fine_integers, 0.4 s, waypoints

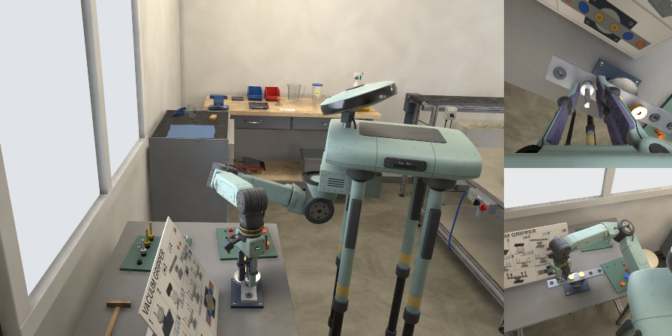R 388 409 119, 0 0 -100, 66 -75 0, 28. Base. Camera 183 1428 860, 19 -91 -36, -98 -21 4
38781,40902,11937,-29354,-11139,32,2809,0,0,0

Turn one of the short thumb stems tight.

38757,40891,11940,-21438,-22952,46,2812,-4,-6,1
